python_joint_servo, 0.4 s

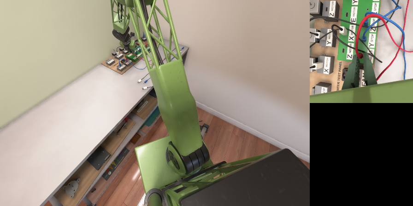R joints -8 38 103 -44 26 80, 927 45 76, 36 -26 -90, -57 -82 0, 11. Torso joints 543. Base. Head -20 55. Camera 8 171 632, 53 -19 -82, -34 -94 0
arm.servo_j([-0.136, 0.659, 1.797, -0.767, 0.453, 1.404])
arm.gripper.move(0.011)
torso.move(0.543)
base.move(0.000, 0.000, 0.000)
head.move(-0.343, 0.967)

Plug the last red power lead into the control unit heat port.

arm.servo_j([-0.146, 0.670, 1.833, -0.974, 0.419, 1.599])
arm.gripper.move(0.000)
head.move(-0.341, 0.967)
